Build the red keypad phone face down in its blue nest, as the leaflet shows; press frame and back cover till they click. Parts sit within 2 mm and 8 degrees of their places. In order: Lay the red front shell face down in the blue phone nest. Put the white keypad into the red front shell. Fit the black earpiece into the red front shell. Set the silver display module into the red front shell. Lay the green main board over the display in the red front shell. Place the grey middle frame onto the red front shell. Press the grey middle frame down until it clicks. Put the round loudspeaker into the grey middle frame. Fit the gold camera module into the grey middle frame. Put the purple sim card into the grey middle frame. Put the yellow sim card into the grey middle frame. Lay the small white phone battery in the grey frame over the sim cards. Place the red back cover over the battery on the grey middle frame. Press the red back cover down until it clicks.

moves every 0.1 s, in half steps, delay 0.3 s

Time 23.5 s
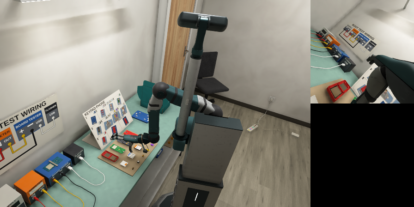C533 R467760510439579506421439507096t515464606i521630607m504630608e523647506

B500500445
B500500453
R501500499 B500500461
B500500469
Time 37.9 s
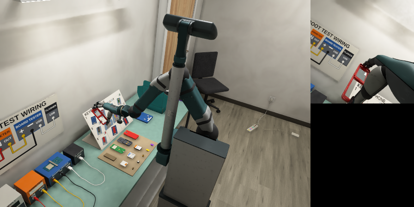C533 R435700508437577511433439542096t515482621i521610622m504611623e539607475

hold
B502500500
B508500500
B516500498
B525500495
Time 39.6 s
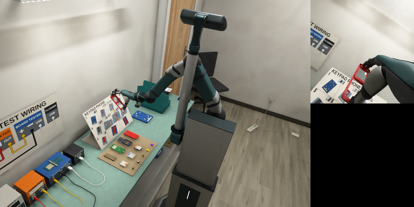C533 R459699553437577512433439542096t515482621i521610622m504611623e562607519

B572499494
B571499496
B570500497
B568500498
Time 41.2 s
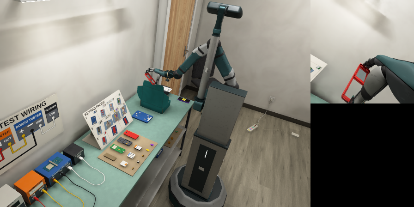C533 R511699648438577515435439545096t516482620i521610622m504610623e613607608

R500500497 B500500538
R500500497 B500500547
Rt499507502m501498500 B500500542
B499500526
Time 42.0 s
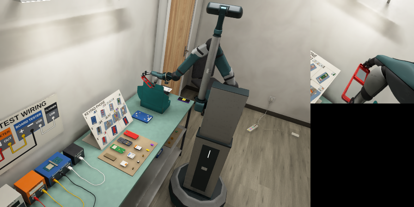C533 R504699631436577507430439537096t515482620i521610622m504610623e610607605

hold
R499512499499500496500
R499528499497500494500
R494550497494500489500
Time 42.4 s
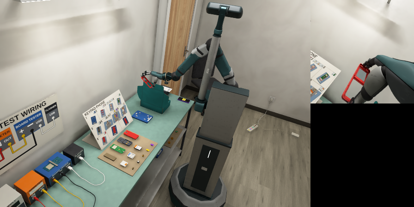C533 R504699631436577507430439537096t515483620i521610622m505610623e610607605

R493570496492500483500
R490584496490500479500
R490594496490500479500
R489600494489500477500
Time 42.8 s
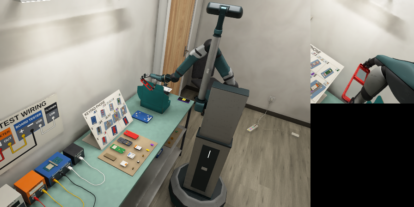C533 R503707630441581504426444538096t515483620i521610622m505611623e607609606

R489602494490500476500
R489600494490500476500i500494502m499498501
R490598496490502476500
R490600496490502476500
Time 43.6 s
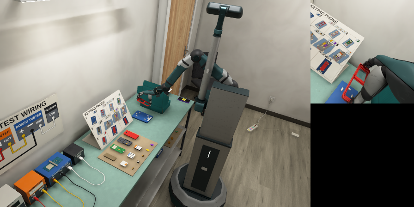C533 R499749628472596492413478545096t515483620i521610622m504611623e588630610

R494578497495502486500
R497558497497500491500
R500538500
R501522501
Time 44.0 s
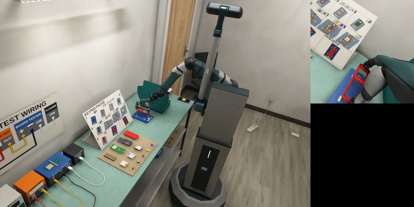C533 R498769626487598486412495547096t515483620i521610622m504611623e580645611

R500510500
R500504500
hold
hold
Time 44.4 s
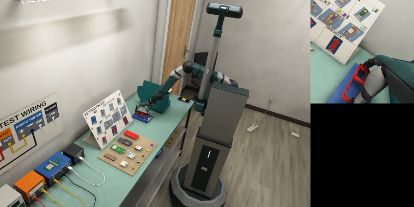C533 R498777626489598485412497546096t515483620i521610622m504611623e577653612

hold
R504510507
R505520514500502500500
R505522514
R504520513
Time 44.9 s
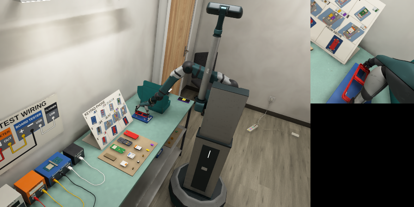C533 R498777626489598485412497546096t515483620i521610622m504611623e577653612

R503516509501500501500
R500508503
R500504500
hold
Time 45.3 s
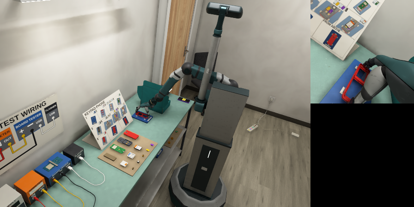C533 R499782629489598486412497548096t515483620i521610622m504611623e577657613

hold
R503502500
R503500500
hold
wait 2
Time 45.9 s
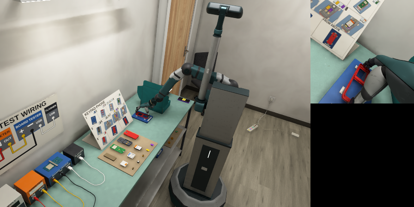C533 R499782629489598486412497547096t515483620i521610622m504611623e577658613

R500502500500500500500t500503501i500497501m500499500
Rt499500500i500499500m500500501
Rt500498499i500502499m500502499
R500500500t500496497i500504497m500504497
Rt499496497i500504497m500504496
Rt500497498i500503498
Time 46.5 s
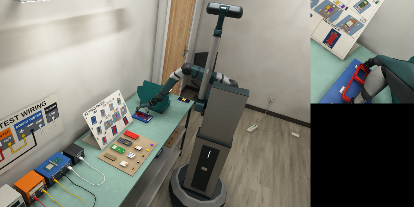C533 R499782629489598486412497548096t515482620i521611621m504611623e577658614

Ri500502499m500502499
hold
R500496500
R500488500t500501500
R503480503
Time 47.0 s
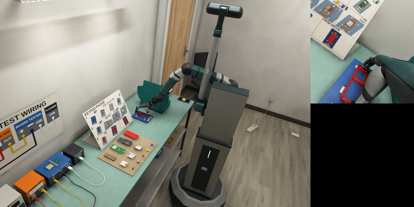C533 R499782629489598486412497547096t515478617i521615619m504616619e577658614

R504474507500502500500
R506472509
R507474510500502500500
R506480509
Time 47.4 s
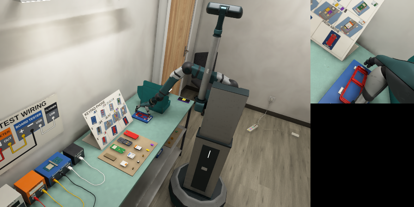C533 R499780630489598486412497548096t515478617i521615619m504616620e577656614

R504488507
R501492504
hold
hold
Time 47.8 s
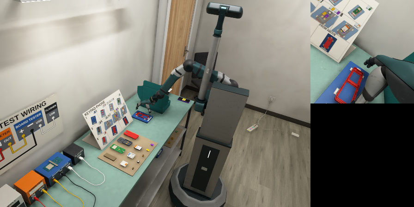C533 R500775631488598486413497549096t515479617i521615619m504616620e579651614

hold
Rt505503502i500502499
Rt535525505i501509495m501506499
Rt559558494i503516490m501517496
Rt557587473i505524482m501527490
Rt519598455m500530484
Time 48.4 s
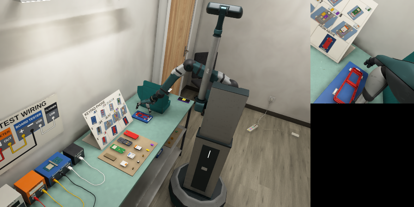C533 R500774632489598486413497549096t516479618i521616618m504616620e579650614

Rt486577459i503511490
Rt473544476i501504495
Rt483515494i499498502m500502498
Rt493496506i493478518m499478516
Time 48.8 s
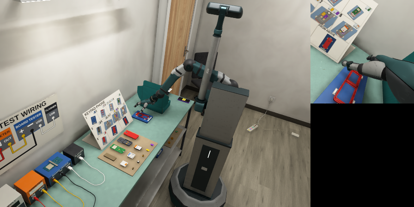C533 R500774632489598486413497549067t583559598i526639602m504643611e579650614

Rt494480512i490445529m499431521
Rt484466512i492419523m501399490
Rt472456503i497427509m502415460
Rt470460497i501454498m503457455
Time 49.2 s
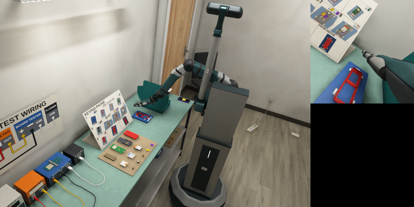C533 R500774632489598486413497549027t559601576i525637604m504649607e579650614

Rt478472493i501482496
Rt490487497
Rt496497497i500497499m500499494
R503502497501498499500t499500498m500500495
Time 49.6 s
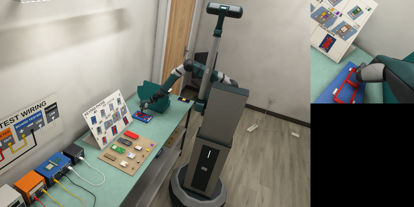C533 R500774632489598486413497549000t534559586i517554626m506545586e579650614

R506504492504494499500t499500498i500501500
R510506485507490499500i500501500
R514508478510484499500t499500498
R516512473511482497500
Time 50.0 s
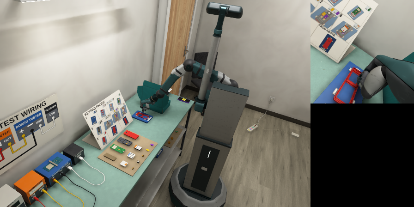C533 R500775632489598486413497548000t524544583i517547624m506543575e579650614

R516512473511482497500t499501498i500502501
R516512473511482497500i500502501
R516510473511480494500t499501499
R514510478510482496500
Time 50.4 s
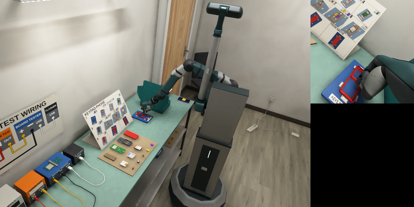C533 R503776628491599492408495539000t522543582i518546624m506544574e579650612

R512510483507488499500
R506510489504492499500
R503512494
R501512499
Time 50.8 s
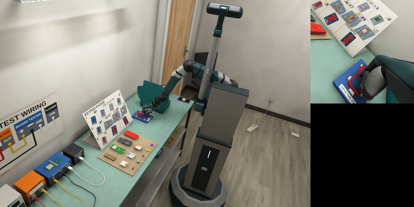C533 R506779623495600499404495526000t521544580i518548624m506544574e578650610

R500510500
R500506500
hold
hold
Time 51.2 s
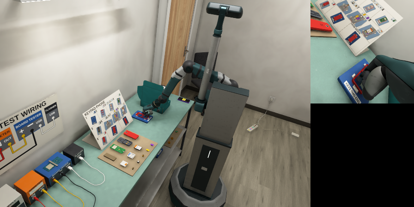C533 R507781622495600501403495522000t521544580i518548625m506544574e577651609

R501500499
R501500496
hold
R501498496
hold
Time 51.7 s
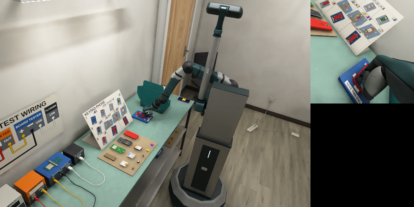C533 R507782622495600501403495523000t521544580i518548625m506544574e577652609

R503500497
R501500499
hold
hold
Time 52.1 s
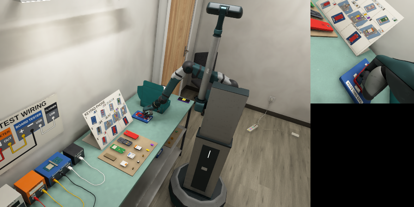C533 R507782621495600501403495522000t521544580i518548625m506544574e577652609

R500496500
R500488500
R504478504
R507472510500502500500
R508470514
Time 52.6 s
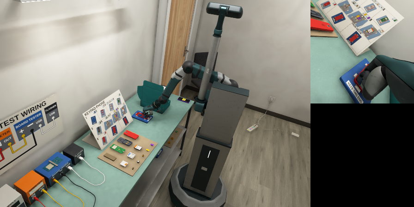C533 R508782621495600501403495522000t521544580i518548625m506544574e577652609

R507472516500502500500
R508480511500502500500
R504488507
R503494503
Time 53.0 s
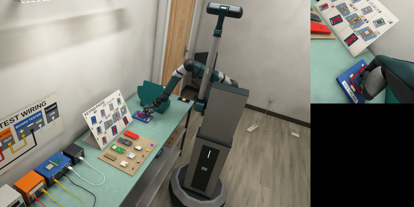C533 R509777622495600501403495523000t521544580i518548625m506544574e579647610

hold
hold
hold
Rt500500502i499503501
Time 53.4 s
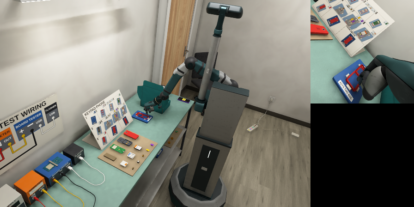C533 R510774624495600501403495524000t521544580i518548625m506544574e580644610

Rt499498518i498517504
Rt497481538i497538504
Rt495458541i498547500
Rt495448526i499542496
Rt497462509
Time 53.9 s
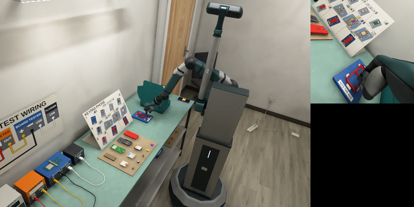C533 R510774624495600501403495524000t521544590i516557627m506544574e580644610

Rt499480499
Rt500492498
Ri501503499
hold
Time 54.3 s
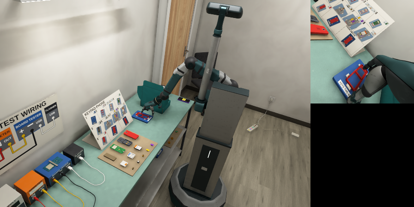C533 R510774624495600501403495524065t515493625i515602625m506544574e580644610

hold
hold
hold
hold
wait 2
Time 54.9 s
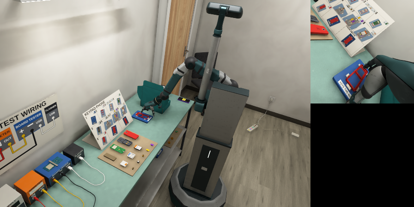C533 R510774624495600501403495524071t515488623i516603625m506544574e580644610

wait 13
R504486501500500503500t500515501i500487501
R507468501501502507500t500516500
R513444504501502513500t500515498i500488499
R517426506503504517500t500510492i500491489
R521410507505504520500t500512485i500489483
R524400507505504523500t501510488i500492489
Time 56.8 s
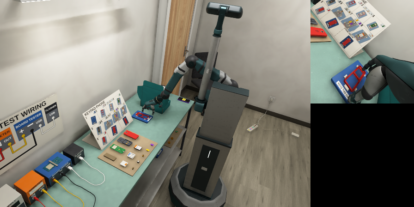C533 R510769624492600502404492525051t515502624i516591626m506544574e581642610

R525396509505504523500t500503499i500498500m500500498
R525396509505504523500t500502495i500499496m500499500
R525396509505504523500t500501496i500500496
R525396509505504523500t499501495m500500501
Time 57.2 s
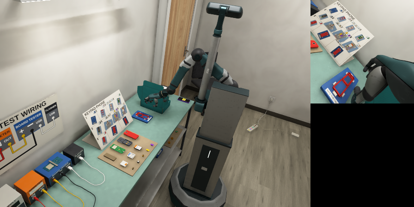C533 R514750626477597505407476527032t516515611i516579612m506544574e589628609

R523396509505504523500t500500498i500500498
R523396509505504523500
R523398509505504523500
R523404509504504521500
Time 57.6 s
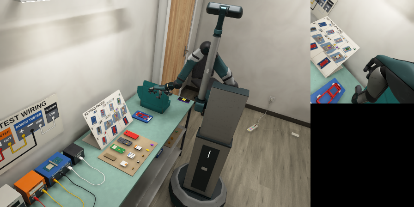C533 R519728628461591510413460528030t516516608i516579609m506543574e602614607

R518422507504504518500
R513442504504502513500
R507464501503502509500
R504478501
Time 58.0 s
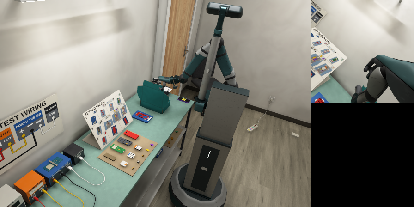C533 R523707630447584514421445529030t516516607i516578608m506544574e615603604

R501490501500500503500
R501496501
hold
hold
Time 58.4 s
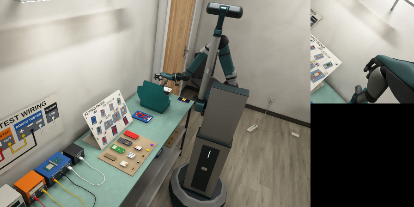C533 R524699630443581516425441529030t516516607i516578608m506544574e622600603

B500500499
B500500490
B500500475
R501500501500500500500 B500500464
B500500466
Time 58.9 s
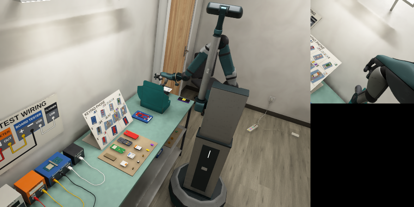C533 R525699631443580516425441529030t516516607i516578608m506544574e622600603

B500500481
B497500495
B490500501
B482500501
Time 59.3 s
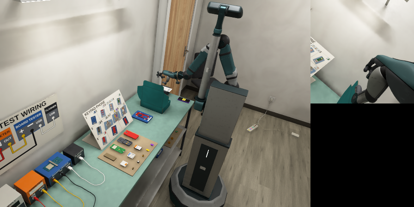C533 R530699642444580521428441536030t516516607i516578608m506544574e624600605

B474500501
B466500502
R499500499 B458500502
B452500501
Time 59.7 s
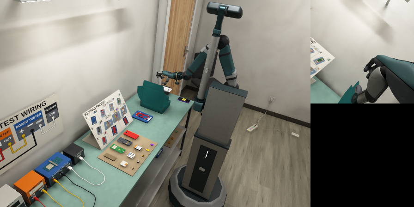C533 R528699638444580521428441536030t516516607i516578608m506544574e623600602

B446500501
B441500501
B437500501
B433500501
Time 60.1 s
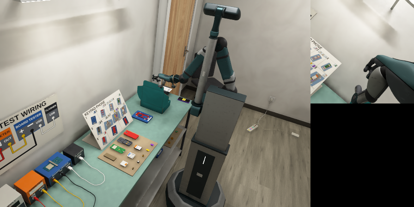C533 R519699622444580521428441536030t516516607i516578608m506544574e615600587

B429500501
B427500501
B425500501
B425500501
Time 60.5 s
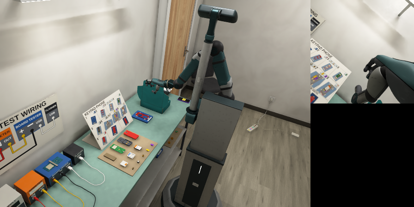C533 R506699598444580521428441535030t516516607i516578608m506544574e602600564

B426500500
B428500500
B431500501
B433500501
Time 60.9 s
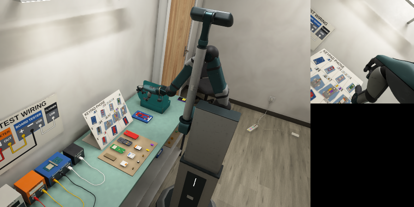C533 R491699570444580521428441535030t516516607i516578608m506544574e588600537

B437500501
B442500501
B448500501
B454500500
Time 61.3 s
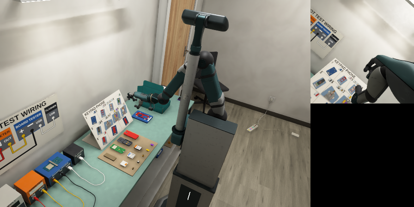C533 R478699544444580521428441535030t516516607i516578608m506544574e574600511

B461500500
B469500500
B476500500
B484500500
